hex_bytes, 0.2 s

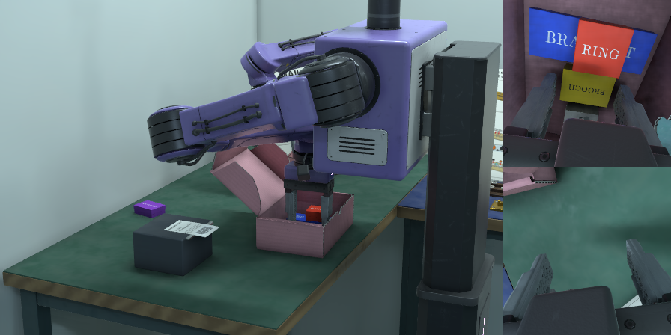R 56 505 1903, 18 95 -24, -89 26 37, 82. L 115 597 1661, 0 100 0, 93 0 -38, 64. Base. Camera 632, 0 28 96, 100 1 0

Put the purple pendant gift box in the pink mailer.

85FA307A876080787D2117B38005D27D17E980043A800800800
